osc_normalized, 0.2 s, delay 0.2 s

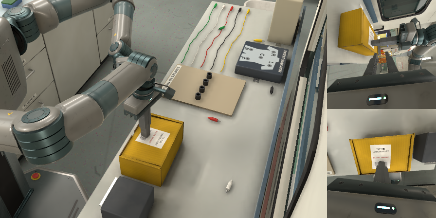R 596 2 100, 1 0 -100, -34 -94 0, 0. L 526 63 143, 41 -90 -14, 6 -13 99, 29. Base. Camera 849 -760 956, -18 71 -69, 97 25 0

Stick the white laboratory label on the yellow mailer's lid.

[-0.001, -0.002, 0.117, 0.000, 0.000, 0.000, 0.96, 0.004, -0.001, -0.001, 0.000, 0.000, 0.000, 0.35, 0.000, 0.000, 0.000]
